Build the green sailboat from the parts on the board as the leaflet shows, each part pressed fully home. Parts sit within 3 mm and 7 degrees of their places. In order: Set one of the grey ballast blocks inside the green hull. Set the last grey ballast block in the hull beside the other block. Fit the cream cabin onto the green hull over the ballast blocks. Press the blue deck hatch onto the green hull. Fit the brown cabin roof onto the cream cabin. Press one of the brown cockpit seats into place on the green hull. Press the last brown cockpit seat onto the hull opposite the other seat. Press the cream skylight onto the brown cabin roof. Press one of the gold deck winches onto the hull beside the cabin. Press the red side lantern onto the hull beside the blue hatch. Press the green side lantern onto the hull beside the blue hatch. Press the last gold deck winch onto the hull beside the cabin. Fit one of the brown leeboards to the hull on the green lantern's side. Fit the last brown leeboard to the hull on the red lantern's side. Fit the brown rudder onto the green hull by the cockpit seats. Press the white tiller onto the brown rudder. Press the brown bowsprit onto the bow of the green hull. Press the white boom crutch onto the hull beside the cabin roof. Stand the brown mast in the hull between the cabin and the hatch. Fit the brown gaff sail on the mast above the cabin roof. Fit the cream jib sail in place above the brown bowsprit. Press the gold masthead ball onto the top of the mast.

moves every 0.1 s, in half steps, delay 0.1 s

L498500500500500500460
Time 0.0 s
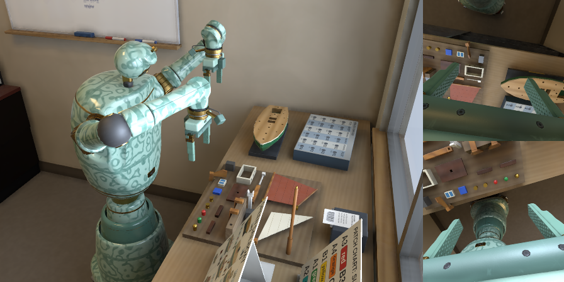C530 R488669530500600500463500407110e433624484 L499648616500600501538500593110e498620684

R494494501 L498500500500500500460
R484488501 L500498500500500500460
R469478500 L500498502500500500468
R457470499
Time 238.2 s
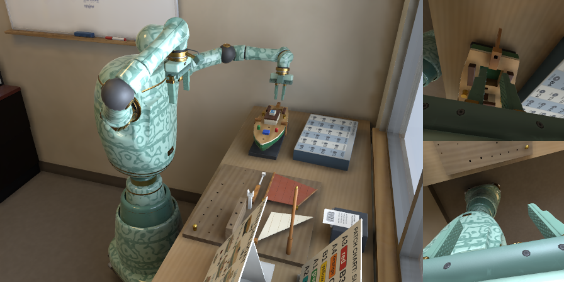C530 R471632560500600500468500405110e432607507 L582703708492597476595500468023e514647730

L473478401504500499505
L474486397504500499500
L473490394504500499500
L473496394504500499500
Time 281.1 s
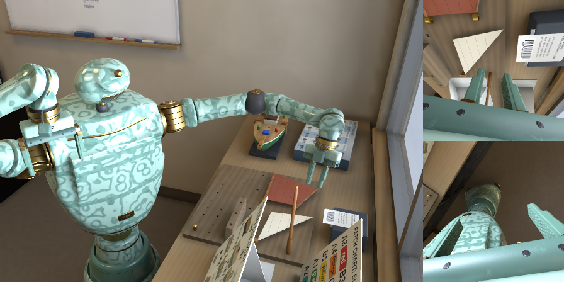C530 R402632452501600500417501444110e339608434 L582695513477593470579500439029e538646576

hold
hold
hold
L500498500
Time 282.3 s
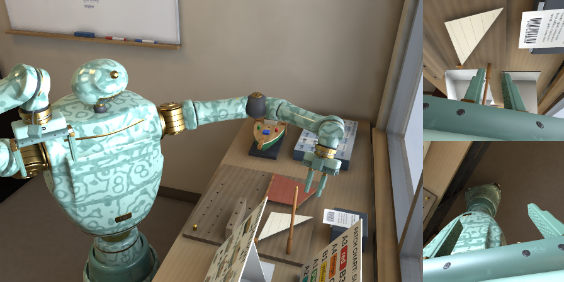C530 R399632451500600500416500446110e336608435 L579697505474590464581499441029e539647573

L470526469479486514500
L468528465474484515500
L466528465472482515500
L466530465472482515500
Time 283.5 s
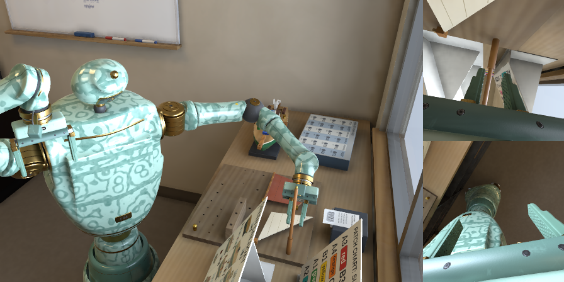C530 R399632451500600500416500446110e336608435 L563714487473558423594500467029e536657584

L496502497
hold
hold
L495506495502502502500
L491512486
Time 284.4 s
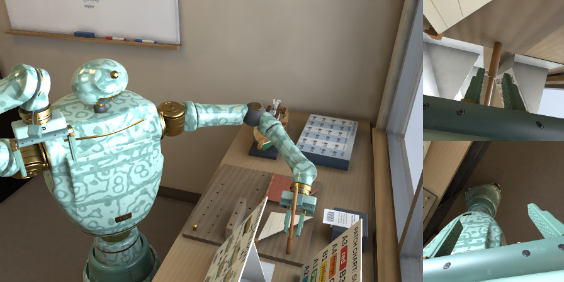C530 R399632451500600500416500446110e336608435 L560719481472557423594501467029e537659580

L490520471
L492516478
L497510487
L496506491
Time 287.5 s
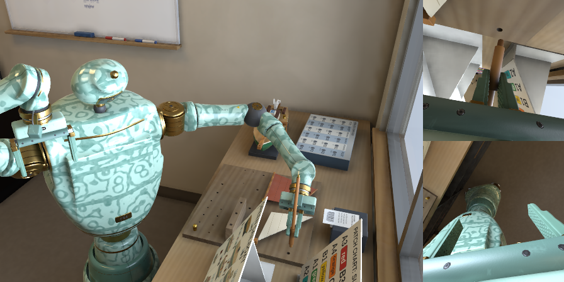C530 R399632451500600500416500446110e336608435 L561713477473558423594500467015e537657579

L536434536500508500500
L537430538500508500500
L538434536500508502500
L534442533500508502500
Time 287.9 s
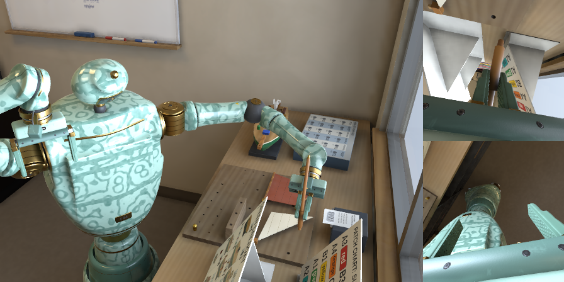C530 R399632451500600500416500446110e336608435 L568699485469557424592500462015e537655580

L529450528500508500500
L525454526500506500500
L520464520500504500500
L515474515500504500500
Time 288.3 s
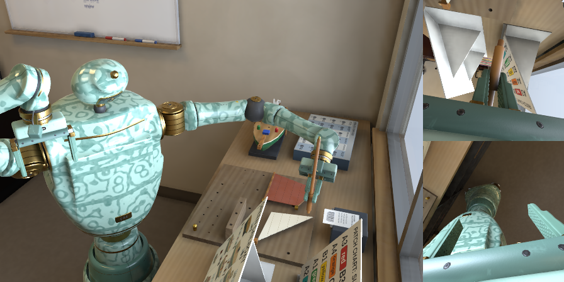C530 R399632451500600500416500446110e336608435 L575689491465557426591501458015e538653578

L509486508
hold
hold
hold
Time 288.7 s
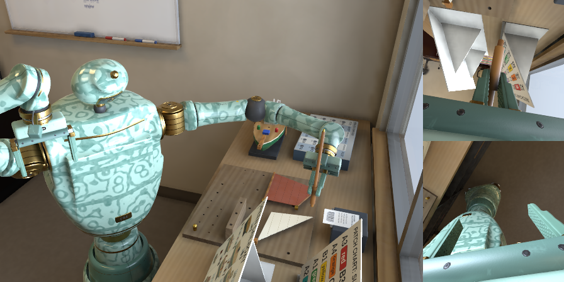C530 R399632451500600500416500446110e336608435 L576686492464557426590500456015e538652577

B499501503
B497503511
L500498502 B494505524
B490508537
B487511549
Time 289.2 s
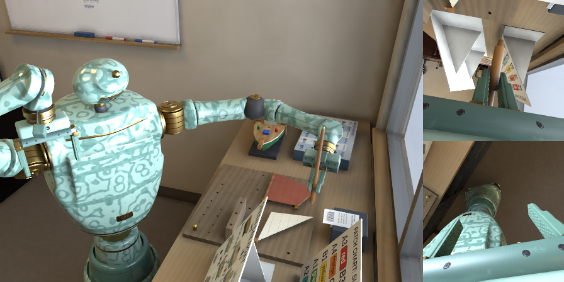C530 R402632452501600500417501444110e340608435 L578686499466557425591501459015e537652583

B484513559
B482515567
B480516573
B479517577
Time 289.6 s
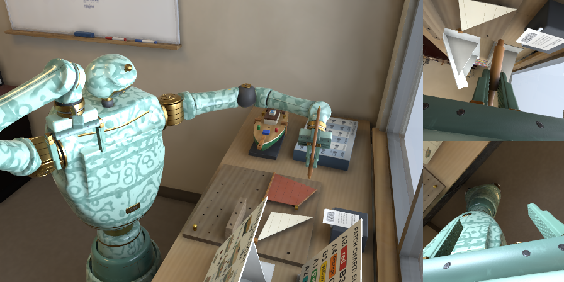C530 R420632464500600500429501429110e365608435 L584686543481557420597500477015e526652622

B478517580
B479517580
B480517577
B481516573
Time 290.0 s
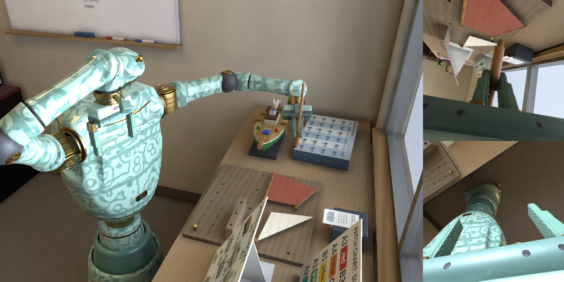C530 R436632480500600500445500416110e385608439 L581686590497557418600500497015e511652651

B482514565
B485512556
B488510545
B491508533
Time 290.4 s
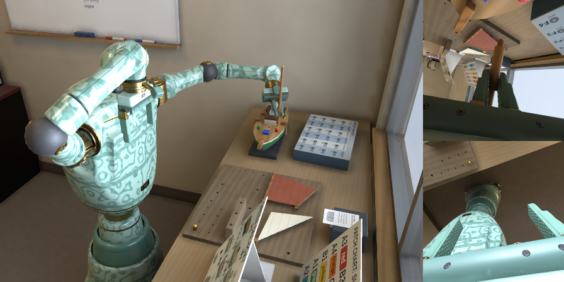C530 R449632499500600500464500407110e409607449 L568686637515557419598500518015e485652684

B494505521
hold
hold
hold
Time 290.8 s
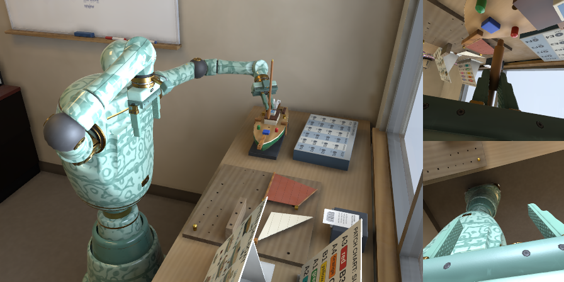C530 R452632504500600500469500405110e413607451 L563686648519557420597500523015e479652689

hold
hold
hold
hold
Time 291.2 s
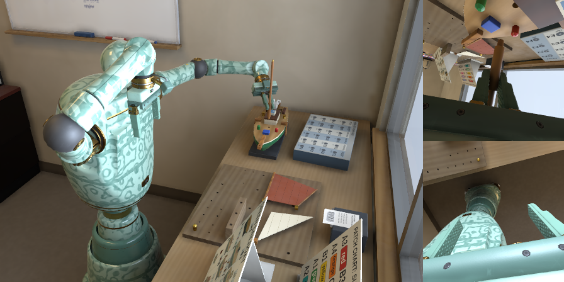C530 R452632504500600500468500405110e413608451 L563686647519557420597500523015e480652689

L500500500
L501508506
L500516510500502500500
L501526515
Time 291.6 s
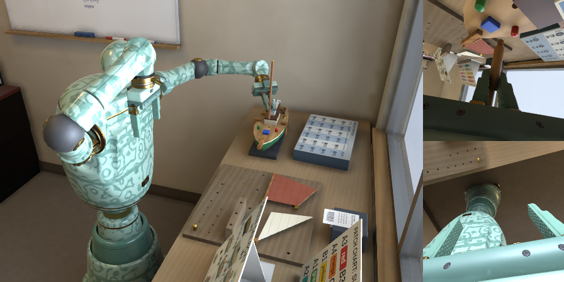C530 R452632504500600500468500405110e413608451 L563688648518557420597500523015e480653688

L505532517500502500500
L503534515500502500500
L502530513
L500524508
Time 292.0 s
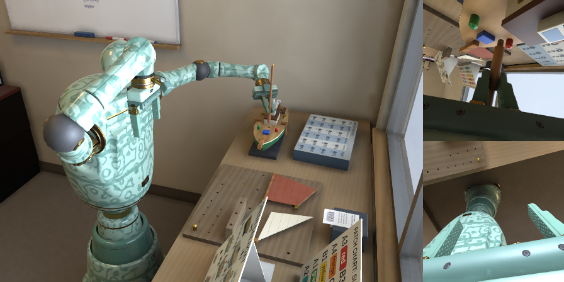C530 R452632504500600500468500405110e413608451 L564693651517557420598501521015e482654687

L501516504
hold
hold
L498500500500502500500
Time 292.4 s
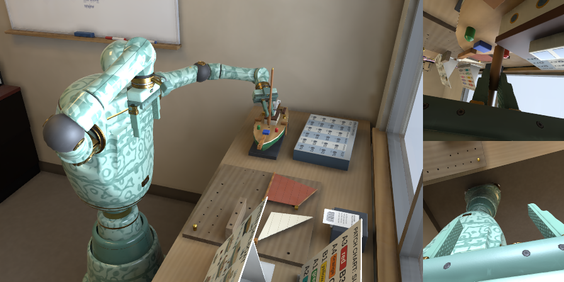C530 R452632504500600500468500405110e413608451 L564697652517557420598501521015e483656686

hold
hold
hold
L500502498
L503506496
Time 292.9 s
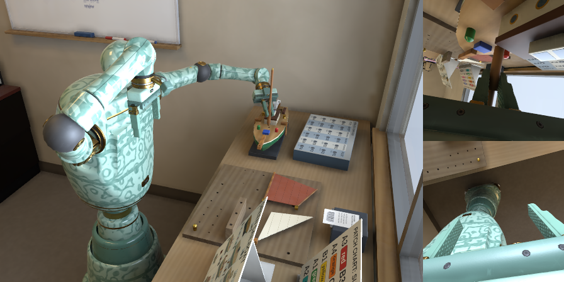C530 R452632504500600500468500405110e413608451 L564698652516557420598501520015e484656685

L502510498
L500510500
L500508500
L500508500
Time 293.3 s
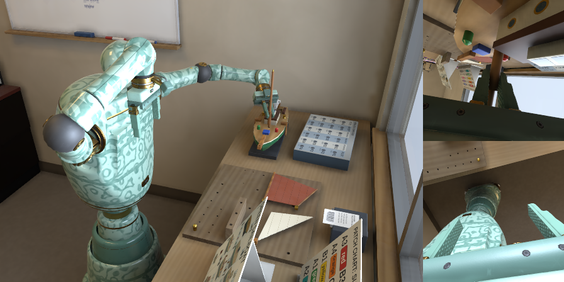C530 R452632504500600500468500405110e413608451 L565700651516557420598501520015e484657685

L500508500
L498510500
L498510500
L500510500
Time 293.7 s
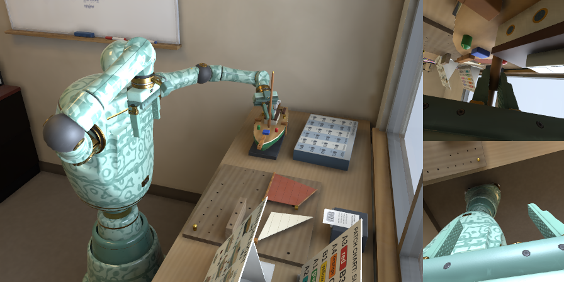C530 R452632504500600500468500405110e413608451 L565701651516557419598501520015e485657684

L500506500
hold
hold
L500504500
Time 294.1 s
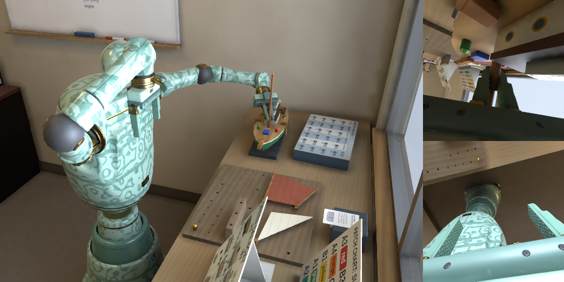C530 R452632504500600500468500405110e413608451 L565703651516557419598501520015e485658684

L500508500
L500512500
L500516500
L500520500502500500500
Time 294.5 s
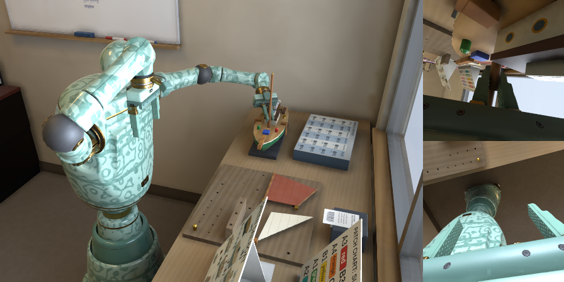C530 R452632503500600500468501405110e413608451 L565703651517556419598500521015e485658684

L500522500
L500524500
L500522500
L500510500504500501500
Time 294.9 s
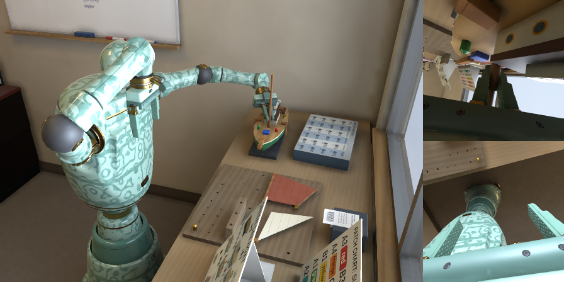C530 R451632503500600501468501405110e413608451 L565703651517556419598500521015e485658684

L500500500
L500496500
hold
hold
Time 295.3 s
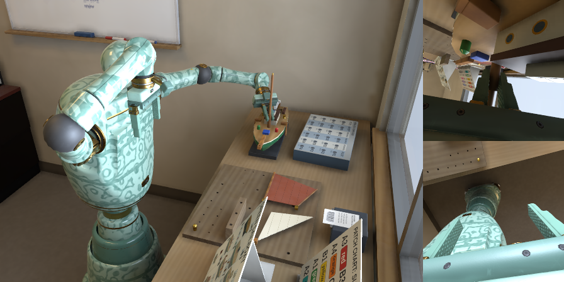C530 R452632504500600500468500405110e413608451 L565703651517557419598501521015e484658685

L498498500500500500500
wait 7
L498498500500500500510
L498498500500500500508
hold
hold
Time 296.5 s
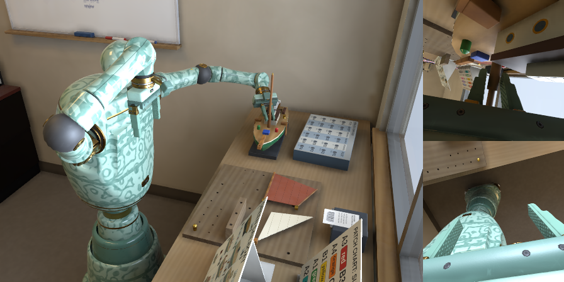C530 R452632504500600500468500405110e413608451 L565703651517557419598501521023e484658685

hold
hold
L498490512
L495480524
L492470539
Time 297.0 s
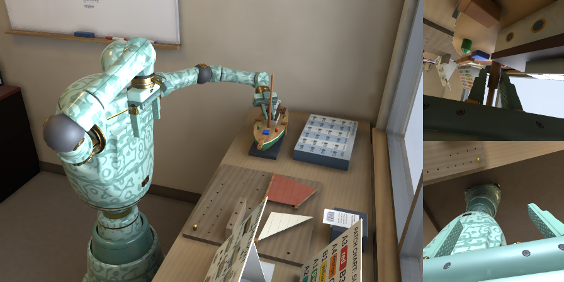C530 R452632504500600500468500405110e413608451 L564701654517557419598501521023e484657685

L488462549
L483442552502500500500
L480424549504502501500
L470408537506504501500
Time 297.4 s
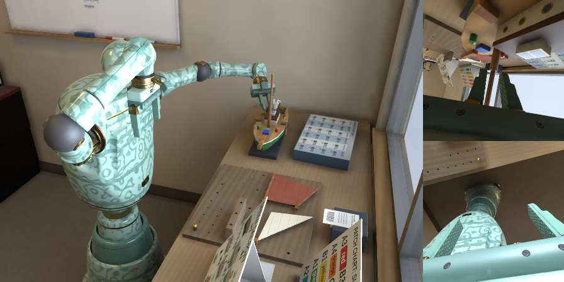C530 R452632504500600500468500405110e413608451 L561690664517558420598500520023e483653686

L460408518510506502500
L449422481518510504500
L443442448524514505500
L445468417526516503500
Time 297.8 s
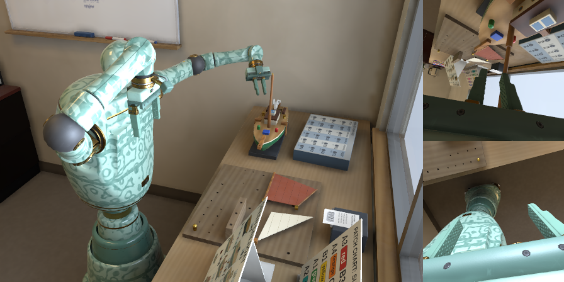C530 R452632504500600500468500405110e413608451 L552674662511567427599500514023e474648692

L451490402526516503500
L458506395526516503500
L464516395524516503500
L473522394522516500500
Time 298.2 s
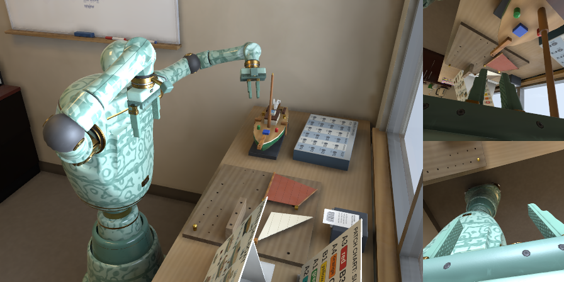C530 R452632504500600500468500405110e413608451 L543674642502580440600500504023e473648693

L477528393522514500500e533486478
L483532394520512500500e542482472
L487534395520512500500
L493536396520512500500
